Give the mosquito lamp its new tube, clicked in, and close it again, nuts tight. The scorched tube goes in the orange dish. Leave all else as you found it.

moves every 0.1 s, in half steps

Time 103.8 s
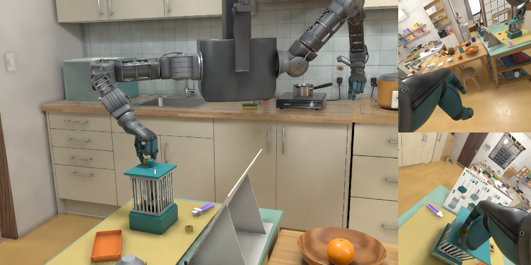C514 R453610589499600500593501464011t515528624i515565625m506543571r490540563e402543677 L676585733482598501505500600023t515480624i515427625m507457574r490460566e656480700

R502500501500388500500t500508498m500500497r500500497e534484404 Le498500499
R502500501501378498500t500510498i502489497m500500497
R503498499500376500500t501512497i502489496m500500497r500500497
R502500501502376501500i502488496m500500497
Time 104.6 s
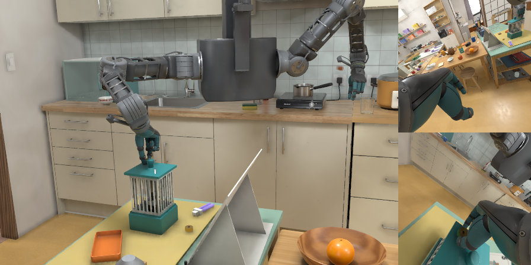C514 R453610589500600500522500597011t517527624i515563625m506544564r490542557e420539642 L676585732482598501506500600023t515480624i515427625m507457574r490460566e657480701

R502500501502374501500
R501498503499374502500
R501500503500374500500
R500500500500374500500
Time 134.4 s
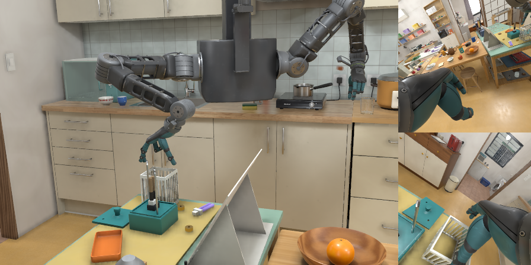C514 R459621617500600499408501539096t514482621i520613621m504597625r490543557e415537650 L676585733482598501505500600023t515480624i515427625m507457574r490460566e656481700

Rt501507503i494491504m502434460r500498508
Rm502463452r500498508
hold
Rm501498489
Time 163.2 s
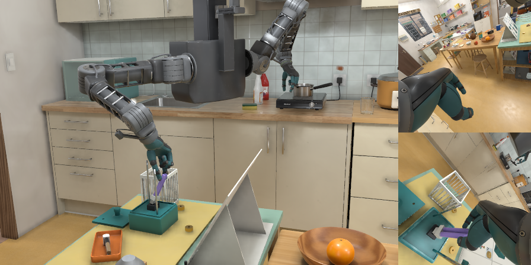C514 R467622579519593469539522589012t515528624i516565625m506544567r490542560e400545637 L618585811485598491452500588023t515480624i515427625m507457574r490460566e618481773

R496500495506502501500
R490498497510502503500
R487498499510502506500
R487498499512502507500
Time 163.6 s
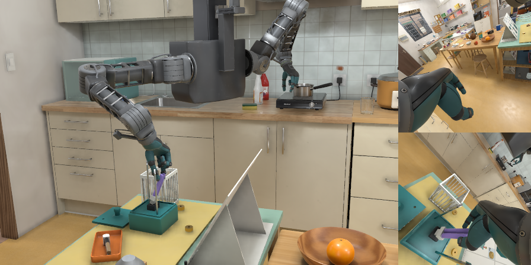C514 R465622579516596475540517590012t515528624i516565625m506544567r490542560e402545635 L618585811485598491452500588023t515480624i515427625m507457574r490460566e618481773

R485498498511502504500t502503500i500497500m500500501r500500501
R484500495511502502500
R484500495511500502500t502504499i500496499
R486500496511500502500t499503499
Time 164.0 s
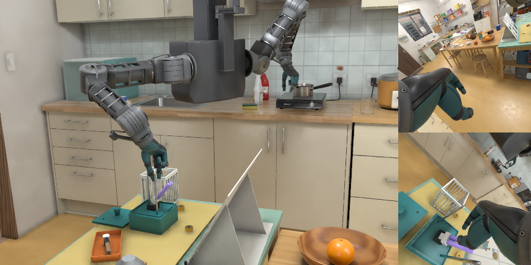C514 R462622578514598483540510591007t517531623i516562624m506544568r490542561e403545633 L618585811485598491452500588023t515480624i515427625m507457574r490460566e618481773

R484502495512502503500t499502500i500498500
R481506496512502503500t499500501i500500501m500500507r500499505
Rt499501501
Rt500502501i500498501m500500505
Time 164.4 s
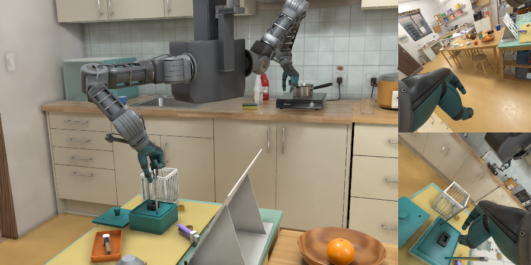C514 R459622578513599489541505591005t515532624i516562625m506544574r490541565e405545631 L618585811485598491452500588023t515480624i515427625m507457574r490460566e618481773

Rt500504500i500497500
R500500500t500504500i500496500
Rt499505500i500495500
Ri500496500
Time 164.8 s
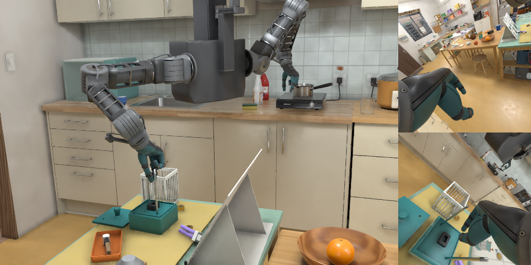C514 R459622578513599489541505591000t515537624i516557626m506544574r490541566e404545631 L618585811485598491452500588023t515480624i515427625m507457574r490460566e618481773

Rt500504500i501495500
Rt501505500i501495500
R500474500t500487500i499512500
R500428500t500483500i498516500
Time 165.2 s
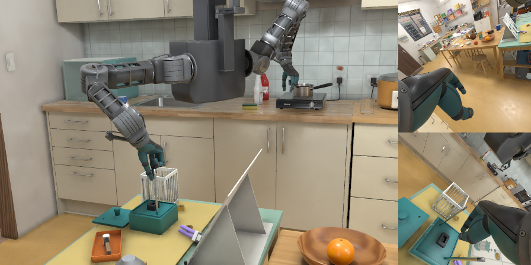C514 R459619578513599489541505591002t515534625i516559626m506544574r490541566e404545631 L618585811485598491452500588023t515480624i515427625m507457574r490460566e618481773

R506396494503482502500
R518390485506452506500
R526416480507444509500
R521456484505460508500
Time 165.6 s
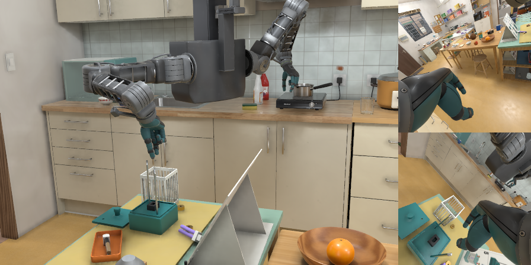C514 R462599575511599495514504599018t515523624i515570626m506544574r490541566e408544626 L618585811485598491452500588023t515480624i515427625m507457574r490460566e618481773

R509486493504478505500
R504496498502484504500
R505496496501486503500
R508496495501486503500
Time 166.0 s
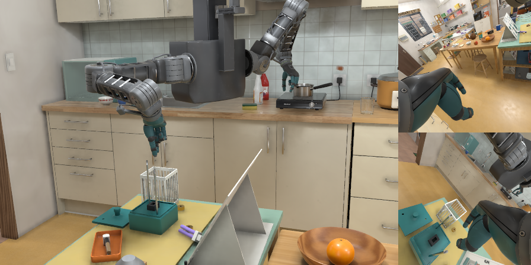C514 R463598575509600497503503600019t515523624i515570626m506544574r490541566e412543622 L618585811485598491452500588023t515480624i515427625m507457574r490460566e618481773

R508496495501486503500
R508498495501484503500
R505498496501486503500
R505496496503486502500
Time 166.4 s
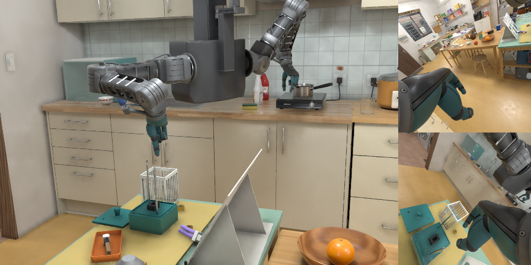C514 R464597574508600499492502600019t515523624i515570626m506544574r490541566e414543619 L618585811485598491452500588023t515480624i515427625m507457574r490460566e618481773

R505496496502486504500
R508496495501484503500
R509496496501484503500e514488488 Le500500500
R505496496501486503500e513478489 Le500500500
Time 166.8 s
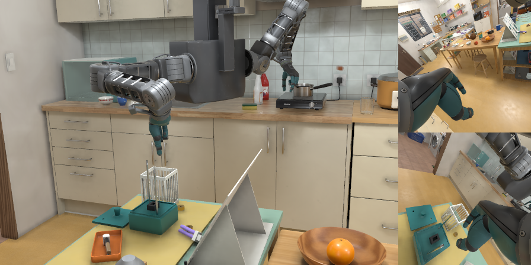C514 R466597573506600501482500598019t515523624i515570626m506544574r490541566e417542617 L618585811485598491452500588023t515480624i515427625m507457574r490460566e618481773

R504492493501486503500
R503494495501486503500e514478492
R511496493501474505500e525466485
R524494484499442509500e552442468
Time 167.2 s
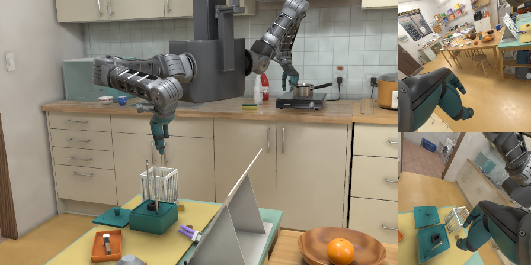C514 R467596572503600502466499594019t515523624i515570626m506544574r490541566e421537614 L618585812485598491452500588023t515480624i515427625m507457574r490460566e618480773

R534492474498414515500e573436459
R541494471495396520500e574440465
R544500473492388521500e562460474
R544506473489384519500
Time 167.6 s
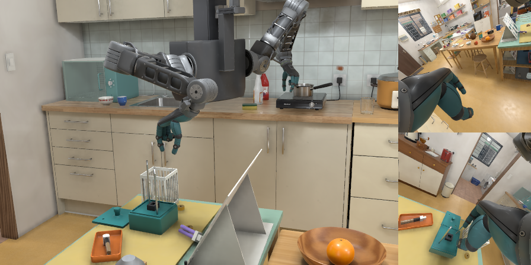C514 R475595565489599495411493545019t515523624i515570626m506544574r490541566e435525607 L618585811485598491452500588023t515480624i515427625m507457574r490460566e618481773

R544512473486382515500e509498496
R544522473484382511500e476532505
R541534473482382508500e447568515
R535560476480394502500e431582526
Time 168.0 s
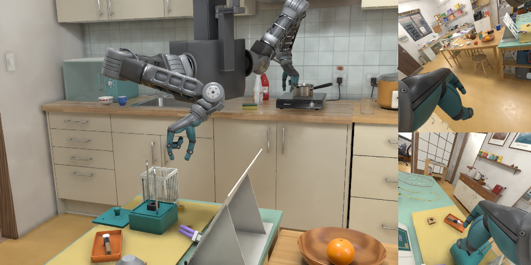C514 R484600559494597475407485466019t515523624i515570626m506544574r490541566e432531607 L618585811485598491452500588023t515480624i515427625m507457574r490460566e618481773

R527586479482410499500e438576531 Le501504498
R517604487488442497500e468554516
R506614494e502538497 Le501498503
R501620498498494496500
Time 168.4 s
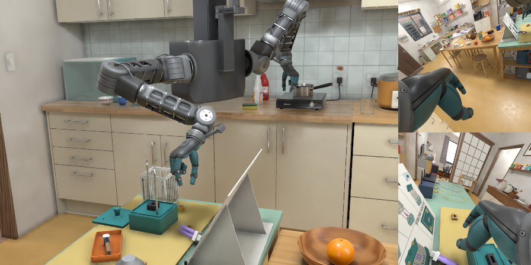C514 R488621556504595468424482438019t515523624i515570626m506544574r490541566e426542610 L618585811485598491452500588023t515480624i515427625m507457574r490460566e618481773

R497622501499500497500
R499616502
R499610502
R500584500
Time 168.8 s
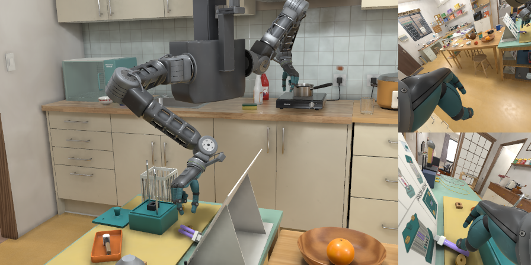C514 R488645556504595468424482438019t515523624i515570626m506544574r490541566e435549605 L618585811485598491452500588023t515480624i515427625m507457574r490460566e618481773

R497554501
R498526499
hold
R500500500
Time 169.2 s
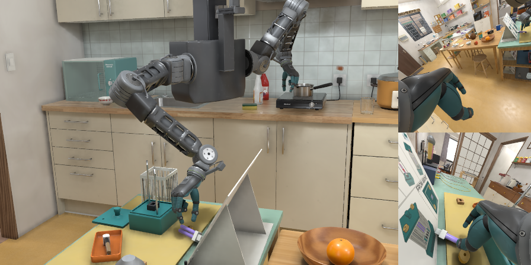C514 R488650556504595468424483438019t515523624i515570626m506544574r490541566e439552604 L618585811485598491452500588023t515480624i515427625m507457574r490460566e618481773

hold
hold
R502516497
R503532495
R504536498
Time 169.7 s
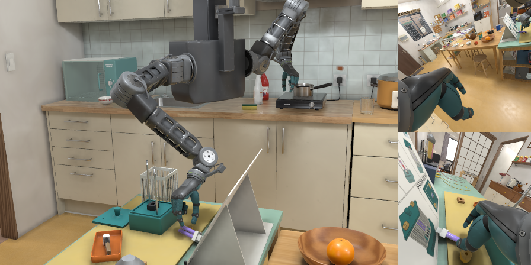C514 R488653555504595468424483438019t515523624i515570626m506544574r490541566e441553603 L618585811485598491452500588023t515480624i515427625m507457574r490460566e618481773

R502530501
R500522500
R500518500
R500512500
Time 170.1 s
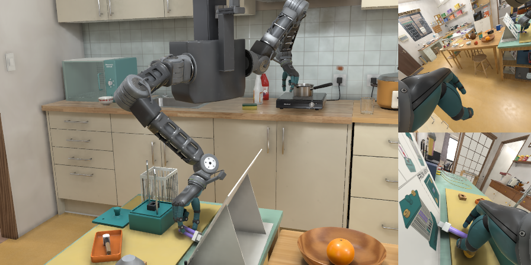C514 R488658555504595468424483438019t515523624i515570626m506544574r490541566e443555602 L618585811485598491452500588023t515480624i515427625m507457574r490460566e618481773

R500508500
hold
hold
R500500500
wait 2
R500502500t500506500i500492500
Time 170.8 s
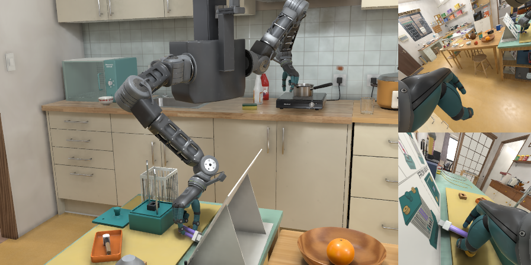C514 R488659555504595468424483438018t515523624i515570626m506544574r490541566e444556602 L618585811485598491452500588023t515480624i515427625m507457574r490460566e618481773

R500504500e506496497
R500504500t500506500i501492499
Rt500505500i501492499
Rt500504500i501493500
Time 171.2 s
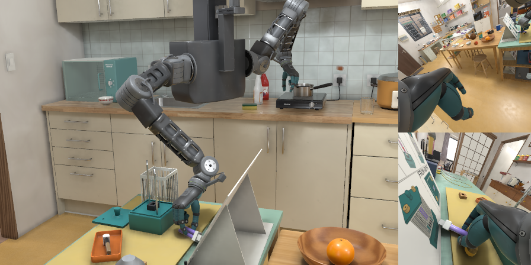C514 R488660555504595468424483438006t515531625i516560626m506544574r490541566e445555602 L618585811485598491452500588023t515480624i515427625m507457574r490460566e618481773

Rt500505500i500499500
Rt500505500i500502500
Rt500501499i500500499
Rt500504498i501492498m500500499
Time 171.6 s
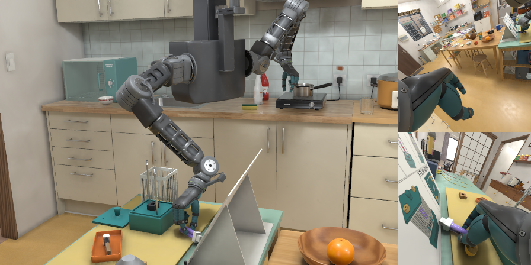C514 R488660555504595468424483438002t515535624i516559625m506544574r490541566e445555602 L618585811485598491452500588023t515480624i515427625m507457574r490460566e618481773

Rt501507498i502487497m500500497r500500497
hold
Rt500507498i501492498m500500497r500500497
Rm500500497r500500497
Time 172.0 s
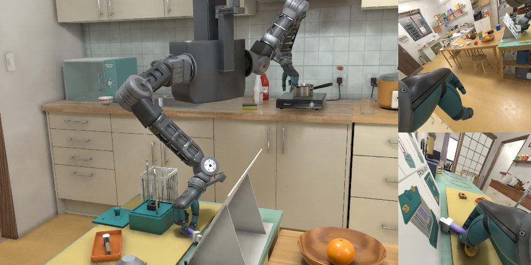C514 R488660555504595468424483438000t516535624i516555625m506544571r490541562e445555602 L618585811485598491452500588023t515480624i515427625m507457574r490460566e618481773

Rm500500497
Rm500500497r500500497
hold
Rm500500497r500501497
R499494502
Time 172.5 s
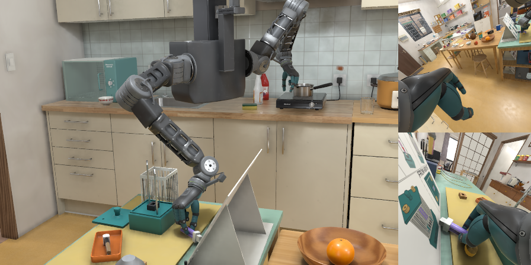C514 R488660555504595468424483438000t515535624i516555626m507544566r490541558e445555602 L618585811485598491452500588023t515480624i515427625m507457574r490460566e618481773

R496488502m500500497r500501498
R496478502
R497472501t501507498m500501498r500501499
R499470502
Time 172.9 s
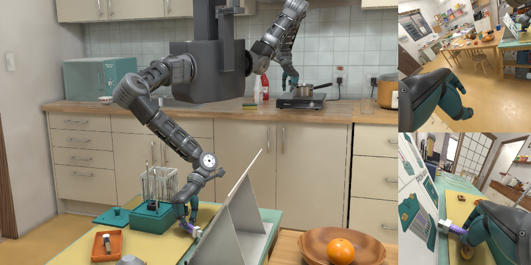C514 R487655556504595468424483438000t515535624i516555625m507545564r490542556e442553602 L618585811485598491452500588023t515480624i515427625m507457574r490460566e618481773

R499472502
R502480501
R500486500
hold
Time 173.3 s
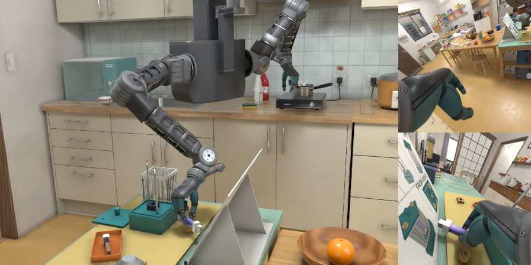C514 R488651556504595468424483438000t515535624i516555625m507545564r490543556e439552603 L618585811485598491452500588023t515480624i515427625m507457574r490460566e618481773

hold
hold
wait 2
R494476518505520499500
R489454538509540496500
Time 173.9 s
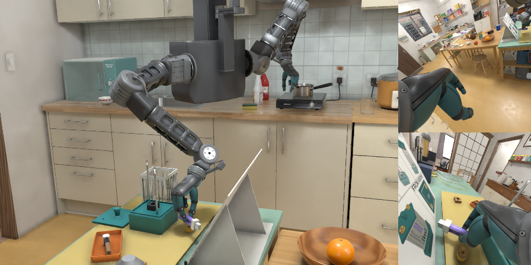C514 R487648558503595470418485444000t515535624i516555625m507545564r490543556e439551603 L618585811485598491452500588023t515480624i515427625m507457574r490460566e618481773

R495450555506544494500
R505462566503536495500
R517472573499526495500
R526480574496522495500
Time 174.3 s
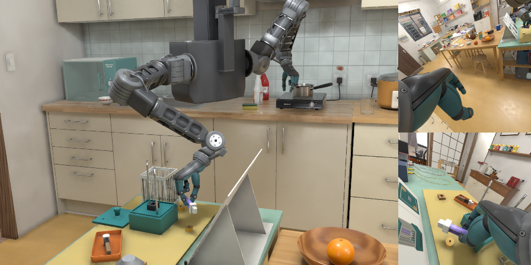C514 R488641572500595470407489465000t515535624i516555625m507545564r490543556e438550604 L618585811485598491452500588023t515480624i515427625m507457574r490460566e618481773

R528488575493520496500e528504489
R529494573493520496500e536506486
R527502572493524496500
R526512569495530497500
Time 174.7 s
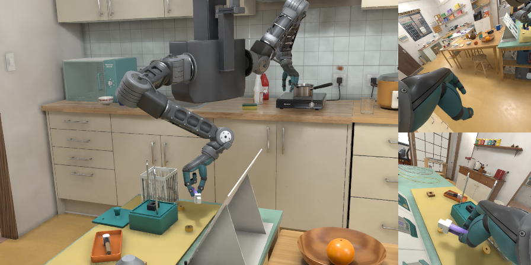C514 R494640587498594465402491481000t515535624i516555625m507545564r490543556e444552601 L618585811485598491452500588023t515480624i515427625m507457574r490460566e618481773

R522524564497538498500
R519532558498544499500t502507498m500500499
R514542550499548502500
R513546545500548500500
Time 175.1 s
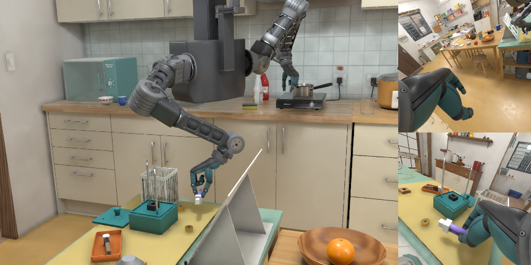C514 R497647598487593466401491512000t516535624i516555625m507545563r490543556e455559600 L618585811485598491452500588023t515480624i515427625m507457574r490460566e618481773

R511548541500548500500
R509544536500544500500
R505532526500532500500
R504520516501520498500
